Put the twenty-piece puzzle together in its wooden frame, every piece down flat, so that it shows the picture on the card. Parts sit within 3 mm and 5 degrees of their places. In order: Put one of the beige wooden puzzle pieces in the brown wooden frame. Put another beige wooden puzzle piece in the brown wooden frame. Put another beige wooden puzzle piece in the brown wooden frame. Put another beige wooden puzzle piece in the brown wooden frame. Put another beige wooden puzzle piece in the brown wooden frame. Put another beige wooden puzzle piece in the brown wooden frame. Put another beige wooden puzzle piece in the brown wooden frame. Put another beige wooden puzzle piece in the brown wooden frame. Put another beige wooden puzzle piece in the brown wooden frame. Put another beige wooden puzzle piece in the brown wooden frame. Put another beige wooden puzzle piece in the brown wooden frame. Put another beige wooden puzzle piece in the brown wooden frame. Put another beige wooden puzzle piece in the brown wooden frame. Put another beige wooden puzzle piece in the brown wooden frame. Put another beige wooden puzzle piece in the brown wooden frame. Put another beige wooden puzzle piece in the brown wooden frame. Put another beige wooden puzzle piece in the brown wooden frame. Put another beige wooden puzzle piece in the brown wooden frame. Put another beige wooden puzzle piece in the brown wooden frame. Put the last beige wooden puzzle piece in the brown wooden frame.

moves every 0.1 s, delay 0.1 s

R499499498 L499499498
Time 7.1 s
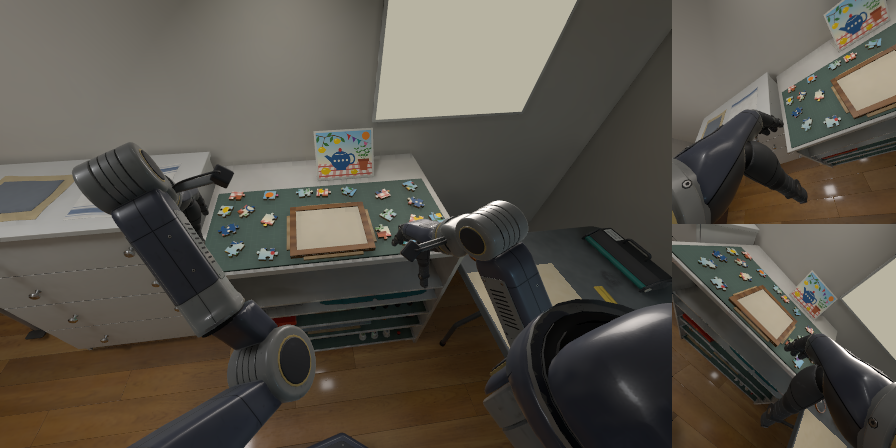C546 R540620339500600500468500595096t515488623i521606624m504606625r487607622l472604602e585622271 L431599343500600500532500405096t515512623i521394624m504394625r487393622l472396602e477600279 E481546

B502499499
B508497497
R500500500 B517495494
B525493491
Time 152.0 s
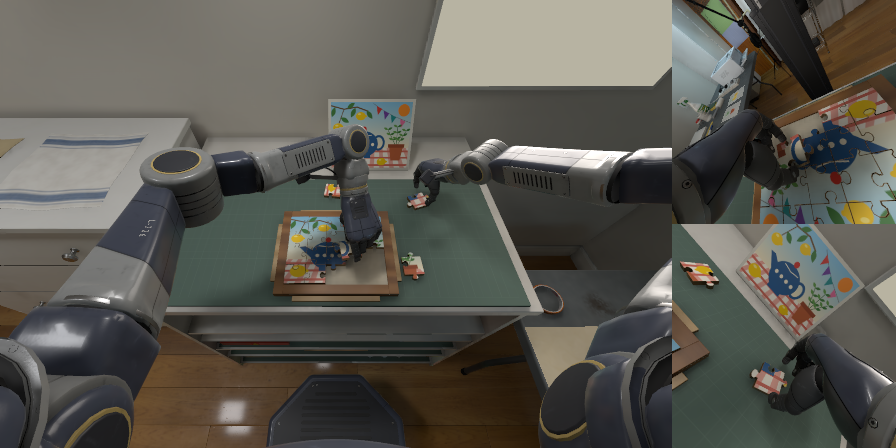C554 R560640377499600502471498596033t515514624i515580626m506543574r490540566l479539559e604548294 L509636330500600497478503598027t515483624i515425625m506457569r490460561l478460556e446571317 E500554

L504505497501507500500
L502504498500504500500
hold
R499499499 L500501498
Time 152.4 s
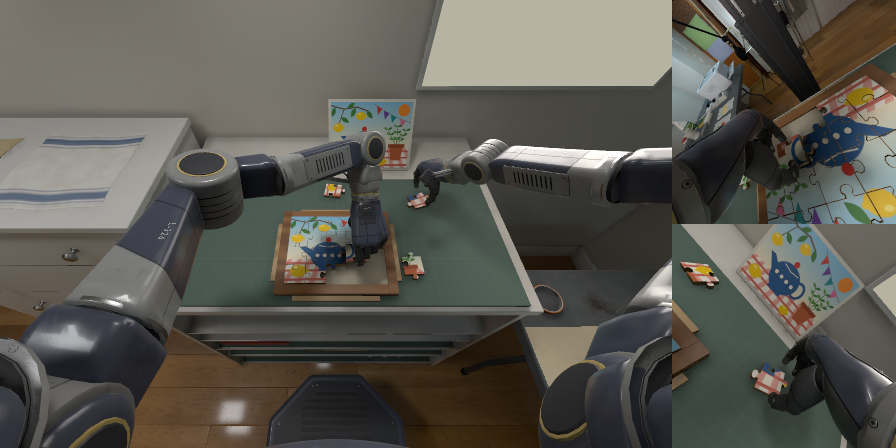C554 R560639377499600502471498596033t515514624i515580626m506543574r490540566l479539559e604548294 L512639329500600497491503600027t515483624i515425625m506457569r490460561l478460556e453572316 E500554

hold
hold
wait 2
Lt501495500i500504500m500500499r500499499l501499499
hold
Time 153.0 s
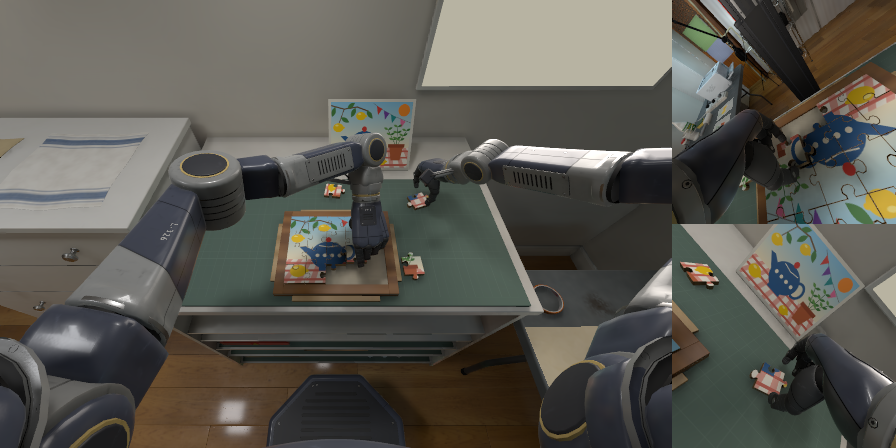C554 R560639377499600502471498596033t515514624i515580626m506543574r490540566l479539559e604548294 L512639329500600497491503600027t515483624i515425625m506457569r490460561l478460556e453572316 E500554

L499499499500501500500
hold
hold
hold
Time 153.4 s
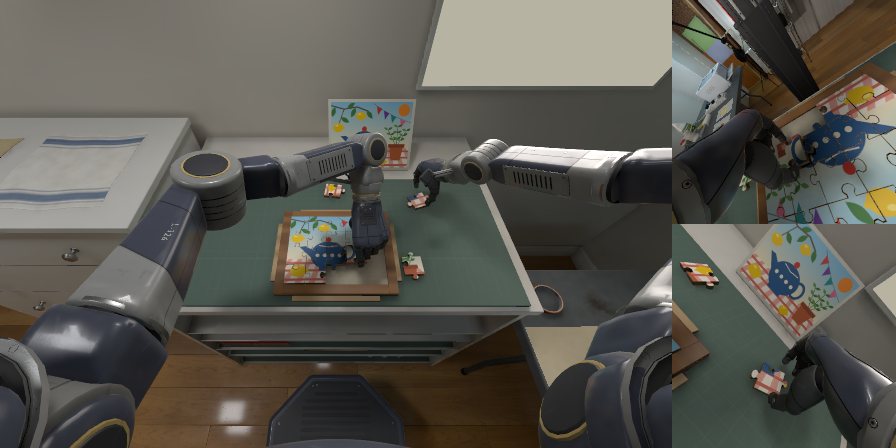C554 R560639377499600502471498596033t515514624i515580626m506543574r490540566l479539559e604548294 L512639329500600497492503600027t516482625i515424626m506457568r490459561l479459555e453572316 E500554

hold
R498499498 L498500499
R497499498 L497500498
hold
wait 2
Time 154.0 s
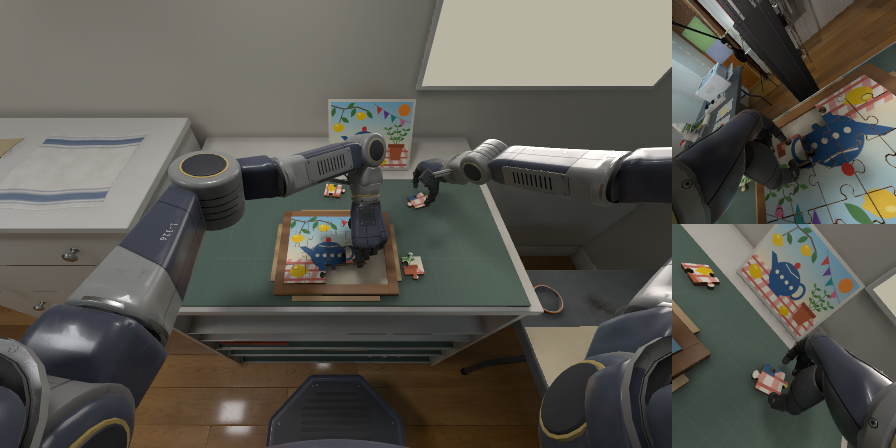C554 R559639377499600502471498596033t515514624i515580626m506543574r490540566l479539559e604548294 L512639329500600497492503600027t516482625i515424626m506457568r490459561l479459555e453572316 E500554

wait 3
R499504499 L499499500
R499508498501499500500 L500499501
R499510498 L500500500
R499509498 L500501499
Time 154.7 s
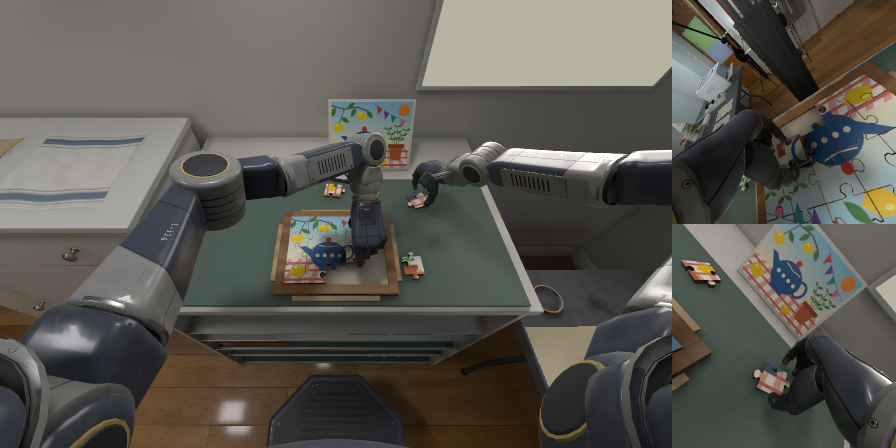C554 R559641377499600502470497595033t515514624i515580626m506543574r490540566l479539559e604549295 L512639330500600497492503600027t516482625i515424626m506457568r490459561l479459555e453572316 E500554

R498507499
R498504499 L499501499
R499502499
hold
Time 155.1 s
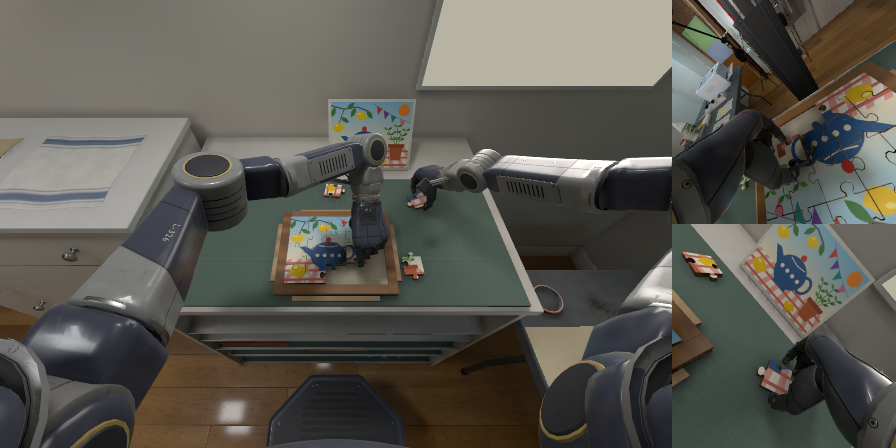C554 R559645377499600503470497595033t515514624i515580626m506543574r490540566l479539559e604552295 L512640330500600497492503600027t516482625i515424626m506457568r490459561l479459555e454573316 E500554

hold
R498499498
hold
Lt499495499i501505499
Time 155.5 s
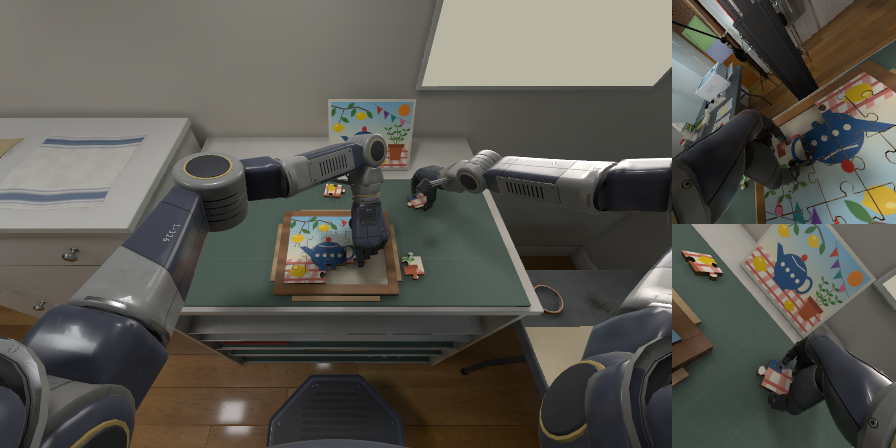C554 R559645377499600503470497595033t515514624i515580626m506543574r490540566l479539559e604552295 L512640330500600497492503600027t516482625i515424626m506457568r490459561l479459555e454573316 E500554

R499499499
hold
hold
hold
